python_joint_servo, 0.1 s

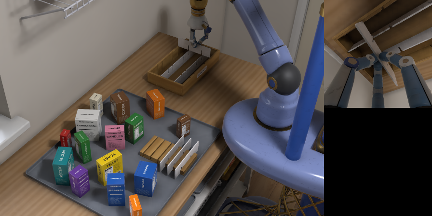R joints 26 48 -9 74 7 60 -64, 540 -293 104, -2 1 -100, 88 48 -1, 0, tips 0 -6 146, 9 6 146, -6 3 146. Torso joints 573. Base. Camera -265 1335 1273, 39 -65 -65, -85 -52 1
arm.servo_j([0.455, 0.835, -0.153, 1.292, 0.126, 1.044, -1.124])
arm.gripper.move(0.000)
arm.move_thumb(0.000, -0.006, 0.146)
arm.move_index(0.009, 0.006, 0.146)
arm.move_middle(-0.006, 0.003, 0.146)
torso.move(0.573)
base.move(0.000, 0.000, 0.000)

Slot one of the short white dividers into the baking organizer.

arm.servo_j([0.456, 0.845, -0.151, 1.296, 0.127, 1.031, -1.125])
arm.move_thumb(0.000, 0.005, 0.140)
arm.move_index(-0.005, -0.003, 0.136)
arm.move_middle(0.009, -0.005, 0.136)
